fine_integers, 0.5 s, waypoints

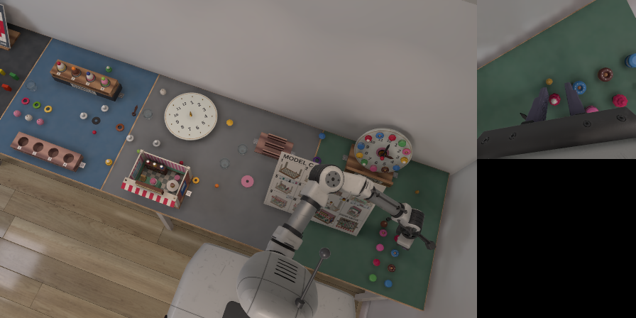R 574 -491 58, -9 -33 -94, -96 27 0, 31. Base. Camera 94 92 1643, 34 9 -94, 33 -94 3
57396,-49140,5806,17210,-22738,3025,3103,0,0,0

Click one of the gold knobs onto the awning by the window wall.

58314,-49891,4755,17210,-22726,3063,3103,-3,13,0
